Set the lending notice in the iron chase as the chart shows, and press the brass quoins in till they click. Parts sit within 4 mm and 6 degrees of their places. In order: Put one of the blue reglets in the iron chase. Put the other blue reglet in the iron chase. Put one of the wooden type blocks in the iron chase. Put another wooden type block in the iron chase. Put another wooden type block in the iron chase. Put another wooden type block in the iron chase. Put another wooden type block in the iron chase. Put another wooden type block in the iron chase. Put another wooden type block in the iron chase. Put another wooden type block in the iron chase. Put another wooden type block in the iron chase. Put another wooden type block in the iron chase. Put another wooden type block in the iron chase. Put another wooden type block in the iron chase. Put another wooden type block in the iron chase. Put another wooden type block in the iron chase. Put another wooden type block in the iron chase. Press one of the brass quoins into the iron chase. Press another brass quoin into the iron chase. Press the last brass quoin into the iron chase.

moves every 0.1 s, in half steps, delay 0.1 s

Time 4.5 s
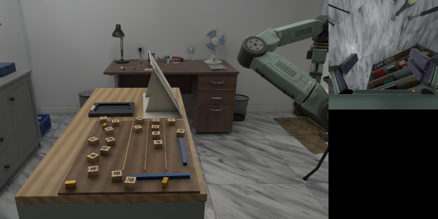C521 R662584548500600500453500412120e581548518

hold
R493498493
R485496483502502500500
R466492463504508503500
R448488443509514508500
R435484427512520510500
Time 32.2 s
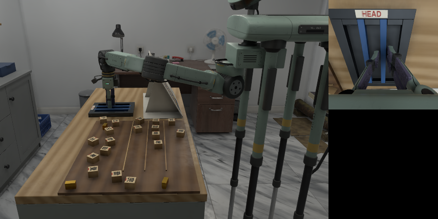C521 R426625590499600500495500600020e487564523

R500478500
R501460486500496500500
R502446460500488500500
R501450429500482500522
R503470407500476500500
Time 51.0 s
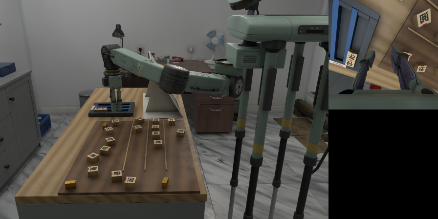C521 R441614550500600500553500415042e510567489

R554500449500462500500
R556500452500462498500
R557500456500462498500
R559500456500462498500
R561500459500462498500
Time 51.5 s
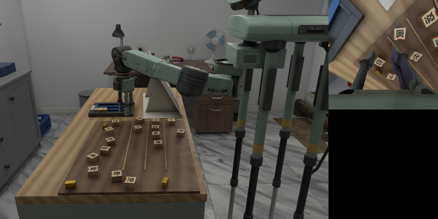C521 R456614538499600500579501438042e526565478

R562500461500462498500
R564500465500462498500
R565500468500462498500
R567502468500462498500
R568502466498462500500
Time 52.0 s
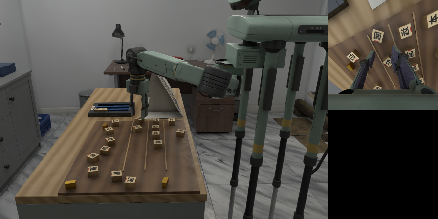C521 R472614528500600501595501468042e544564470

R565506468500466500500
R563510469500472498500
R547516478500482498500
R527516489
R509512496
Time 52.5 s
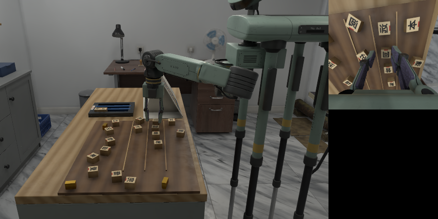C521 R487617521499600500600501492042e560565467

hold
R500500500
hold
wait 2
R500510500
R500518500
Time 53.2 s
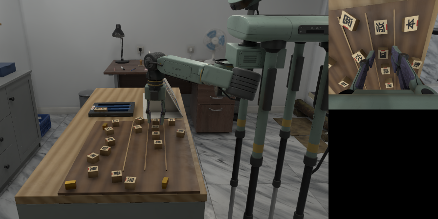C521 R488618521500600500600500492042e560565467

R500522500
R500520500500500500479
R500514500
R500508500
hold
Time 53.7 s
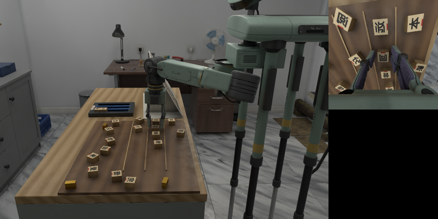C521 R488622521500600500600500492035e560567466

hold
hold
hold
hold
R500486500
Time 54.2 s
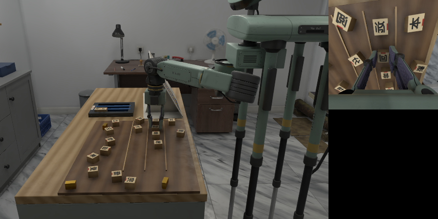C521 R488623521500600500600500492029e560567466

R498468500500502500500
R485452505500512500500
R467450512500524500500
R450464519500534498500
R441482523498538498500
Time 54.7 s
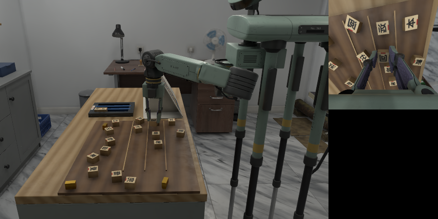C521 R483613522500600500598500481029e553564468

R436494527498538498500
R438498529498536498500
R440500535498536498500
R444500540498538500500
R446500547498540500500
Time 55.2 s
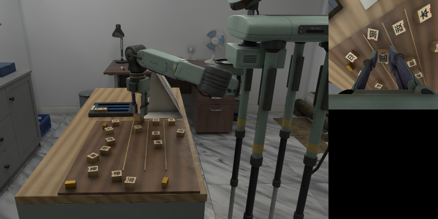C521 R467612530503600499586497449029e532564475

R450500548498538500500
R450500551498538500500
R453500552498536500500
R455500553498536500500
R455500555498538500500
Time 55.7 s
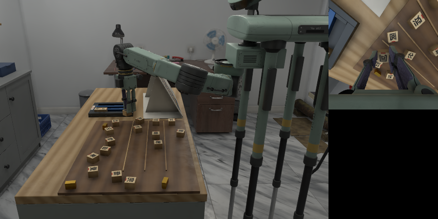C521 R454612543504600496564495423029e515565485

R457500557498538500500
R459500557498538500500
R457500557498538500500
R459500555498538500500
R459502555498538500500
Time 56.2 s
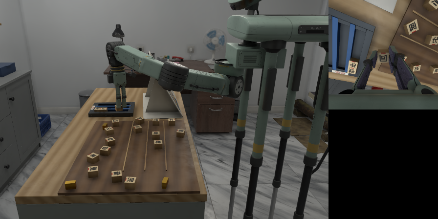C521 R443612558504600493534492406029e501565499

R459502557498536502500
R459508557498532502500
R459512555498526502500
R470518539498516502500
R484520521
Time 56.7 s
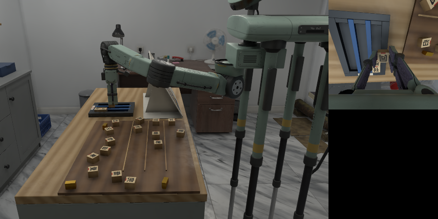C521 R432614572502599490506490401029e491567513

R495514507
hold
hold
hold
R500512500
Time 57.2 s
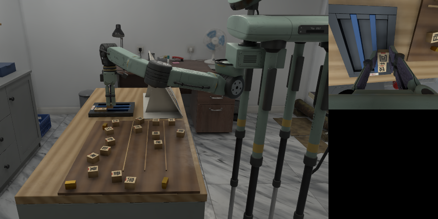C521 R431616574501599490505490401029e491567514

R500524500
R502524502
R501514506502500500500
R500512502508500500500
R496512497512500500500
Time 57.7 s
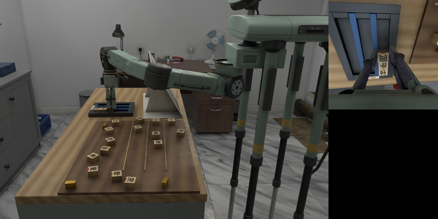C521 R431621574501600492505491400029e491570512

R497514495514500501500
R497512495512500500510
R498508498508500500504
R498504498
hold
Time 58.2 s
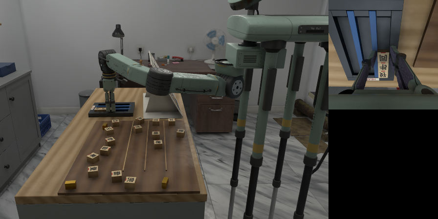C521 R431623574501600500505500400033e492574508

hold
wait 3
R500484500
R503468496
R518458471500496500500
R537458442500490500509
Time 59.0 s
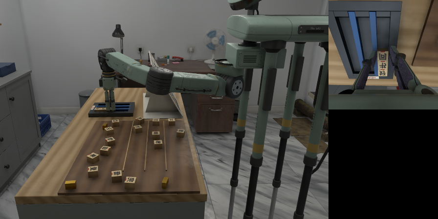C521 R432618571501600500506500400033e494571507

R552472418500484500500
R558488409500480500500
R561498406500480500500
R561500406500480498500
R561500406500480498500
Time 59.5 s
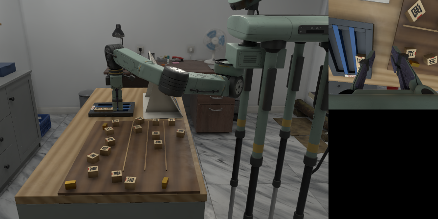C521 R445614551499600500520500402042e511570487

R561502404500480498500e590494436
R563500404500480498500e600474444
R563502404498480498500e601474452
R558506411500482498500e593490459
R547510423500486498500e575506467
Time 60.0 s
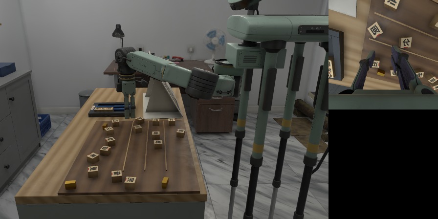C521 R461615526500600500537500407042e536567473

R533516445500490498500
R517518473
R506512491
hold
R500500500
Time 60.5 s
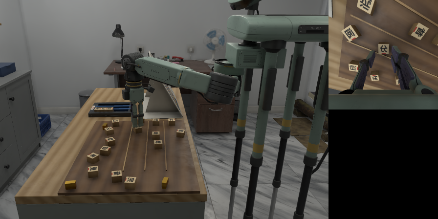C521 R467618517500600501542501409042e543569469

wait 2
R500510500
R500518500
R500524500
R500520500500500500479
R500514500
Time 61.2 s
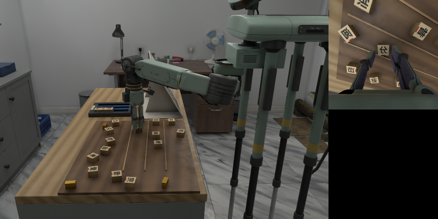C521 R467621517501600501542500409042e543571469

hold
hold
hold
hold
hold
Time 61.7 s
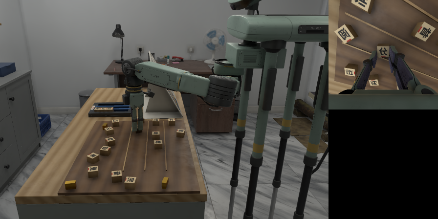C521 R467623517501600501542500409029e543571469

R500486500500498500500
R500472500500494500500
R500464502500480500500
R499466506500468500490
R494472511500462500500
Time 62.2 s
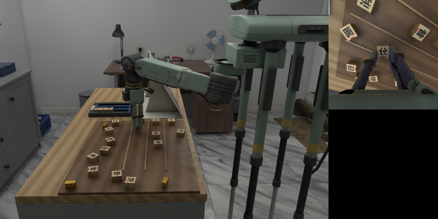C521 R467617517500600501551500414029e543567470

R490480520500462500500
R487484526502460502500
R487490528502460502500
R487492528502460502500
R484494530502462502500
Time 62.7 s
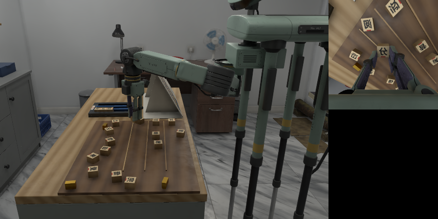C521 R464613523499600501578501437029e539562473

R484496530502462502500
R486498530502462500500
R486498530502462500500
R484498530500460502500
R484500530500460502500e473502511
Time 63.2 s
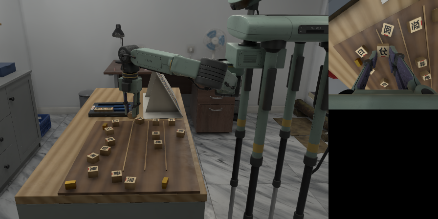C521 R460612530498600502595503468029e534557477

R486500530502460502500e472514509
R486500530502462502500e475504512
R486500532500460502500e476488518
R486500530500462502500e474492518
R484500530500462502500e469512512
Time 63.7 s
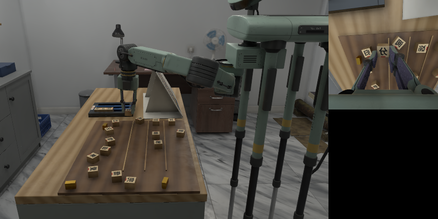C521 R456612538496600500600504503029e527557480

R484500530500462502500e469512512
R484500530500460502500
R486500530500460502500
R486500530500460502500
R486500530500462502500e470508519
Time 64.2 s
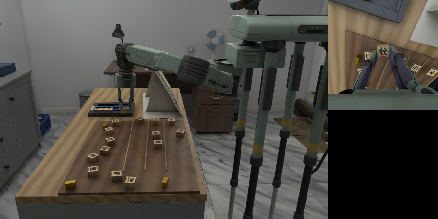C521 R452612546495600498592505538029e520556485

R484500530500460502500e466518518
R484500530500460502500e470508521
R484498530500460502500
R486498532500462502500
R486500530500462502500
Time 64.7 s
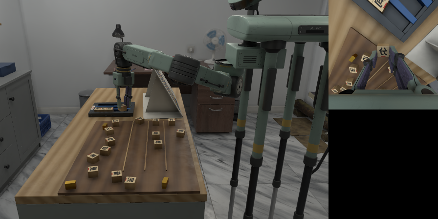C521 R449612554495600496573507568029e512556491

R486500530498460502500e469508525
R486500530498460502500e465518524
R484502530498460502500
R484502530498462502500
R486500530500462502500
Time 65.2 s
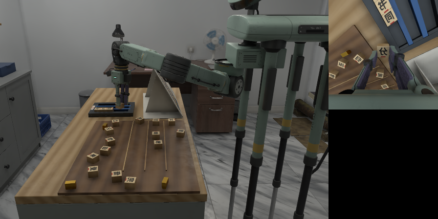C521 R445612562496600492545509589029e505557498

R486502530500460502500
R486502530500460500500
R486504530498460500500
R486506530498462502500
R486510530498464502500
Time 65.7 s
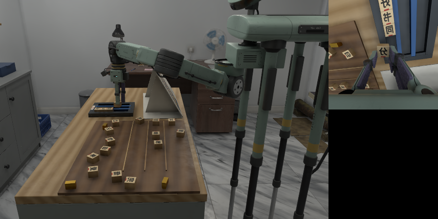C521 R441613569499599490511510599029e499555507

R489514524500476500500
R493518517500488500500
R495512507
hold
R500500500
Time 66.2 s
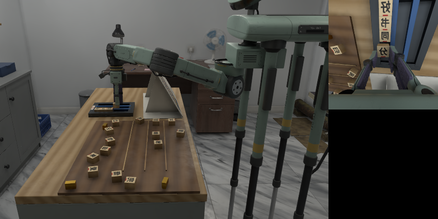C521 R439616574500599489496511599029e496556511

hold
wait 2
R500514500
R500524500
R499524504
R499514506502500500500
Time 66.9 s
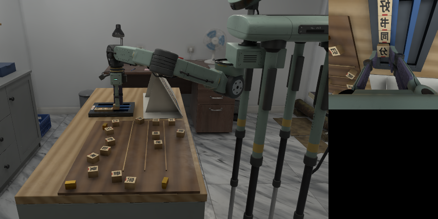C521 R439619574500599489496511599029e496557511

R499512504508500500500
R497514495514500501500
R497514495516500501500
R497512495512500500510
R498506498506500501504
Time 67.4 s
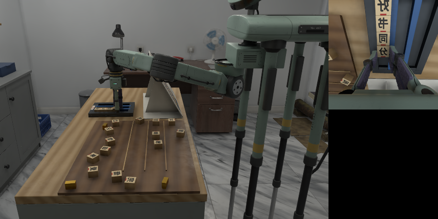C521 R438622574500600498496502600029e497561506

R498504498
hold
hold
hold
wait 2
R500484500
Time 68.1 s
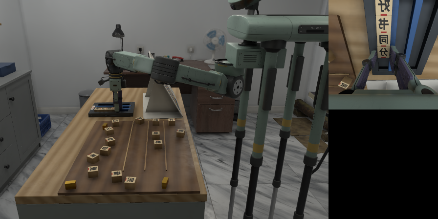C521 R438623574499600500496500600033e498562505

R499468496500498498500
R498460477500486500500
R498462455500476500509
R501474443500468500500
R497486438500462500500
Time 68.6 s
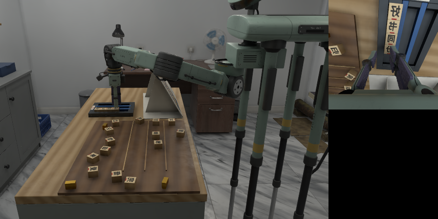C521 R438615566500600500481500598038e502557502

R497496440500460500500
R497498440500460500500e524502472
R499500441500460500500e518520469
R499500441500462500500e518524469
R497500438500462500500e521510474
